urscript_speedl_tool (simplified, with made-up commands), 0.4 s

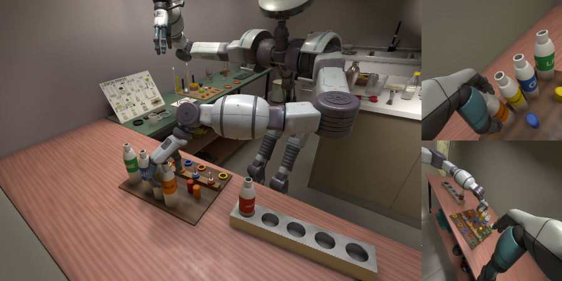R -229 161 1161, 0 100 0, -11 0 -99, 119, tips 21 -14 152, 30 130 154, 6 130 155. L -183 530 623, 0 100 0, 79 0 61, 65, tips 22 -15 153, 33 -101 155, 9 -101 155. Base. Camera 677, -2 52 85, 100 4 0

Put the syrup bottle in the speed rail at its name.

right: speedl(in_tool([0.000, 0.000, 0.000, 0.00, 0.00, 0.00]), a=5)
right: rq_move(0)
right: set_thumb([0.000, 0.000, 0.000])
right: set_index([0.000, 0.000, 0.000])
right: set_middle([0.000, 0.000, 0.000])
left: speedl(in_tool([0.000, -0.001, 0.006, 0.00, 0.00, 0.00]), a=5)
left: rq_move(130)
left: set_thumb([0.000, -0.012, 0.000])
left: set_index([0.000, 0.013, 0.000])
left: set_middle([0.000, 0.012, 0.000])
set_base([0.000, 0.000, 0.000])
